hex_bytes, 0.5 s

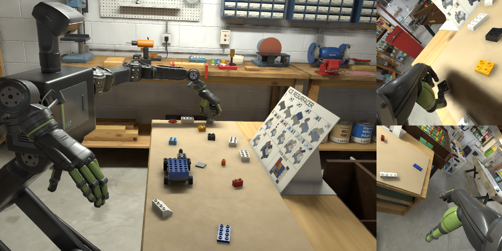R -213 374 624, 0 100 0, 97 0 -24, 96, tips 15 -12 123, 21 106 124, 4 106 125, -13 107 122, -28 104 102. L 133 521 1618, 0 100 0, -96 0 28, 15, tips 17 -26 107, 17 -68 108, 6 -44 74, -10 -40 66, -21 -39 60. Base. Camera 563, 2 33 94, 100 -5 0

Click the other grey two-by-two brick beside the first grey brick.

80080080080080080000080080080080080080080080080080080080080080080080A7EE8BD80080486AD8C800800800800800800800800800800800800800800800800800800
